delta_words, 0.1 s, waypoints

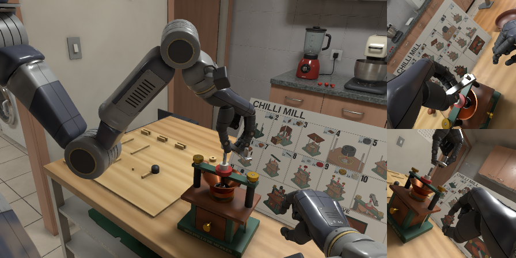R 186 366 419, -18 76 63, 1 -63 77, 12, tips 15 28 125, 15 65 126, 6 44 74, -10 40 66, -22 40 59. L 91 266 524, 1 100 0, -92 1 -39, 11, tips 15 -36 124, 23 -62 125, 6 -61 125, -10 -43 56, -22 -42 51. Base. Camera 1392, 1 40 92, 100 -3 0

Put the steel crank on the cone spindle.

R away 1 tipaway 0 open 1t500499500i500500500m500500499r500500501l500500499 L left 2 down 6 tipright 1 close 11t501481493i499509497m500511495r500501501l500500500 B501500500
